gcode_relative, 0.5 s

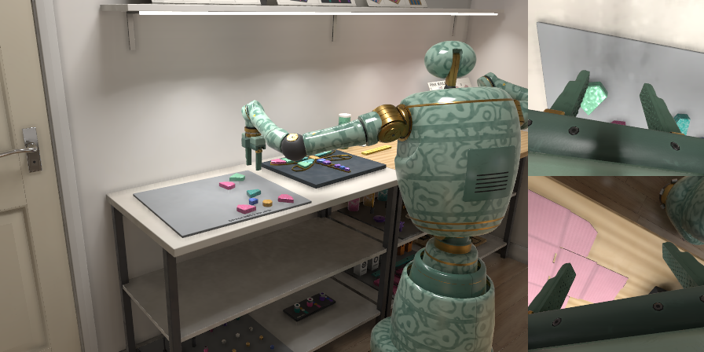R 399 -401 152, 0 0 -100, -87 49 0, 110. L 463 602 71, 0 -1 -100, -97 -25 0, 65. Base. Camera -1265 1078 638, 91 -27 -32, -29 -96 0

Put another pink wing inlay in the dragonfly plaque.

T2 G91 G1 X-50.1 Y93.3 Z-5.0 A0.3 B0.4 C-6.5 S64.6
